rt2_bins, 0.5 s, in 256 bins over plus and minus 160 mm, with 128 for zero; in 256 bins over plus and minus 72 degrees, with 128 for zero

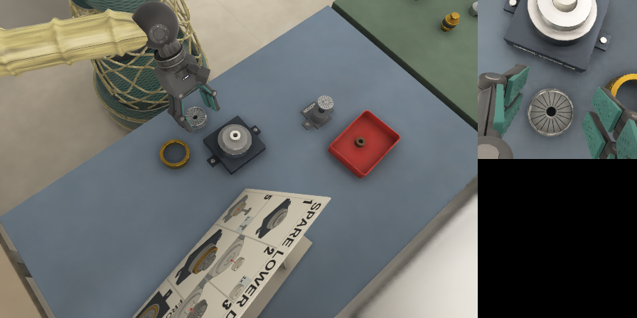R 702 -92 50, 41 8 -91, 19 -98 0, 72. Camera 1093 -262 776, -30 24 -92, 55 84 4

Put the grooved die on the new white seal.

0 128 128 119 128 128 128 91
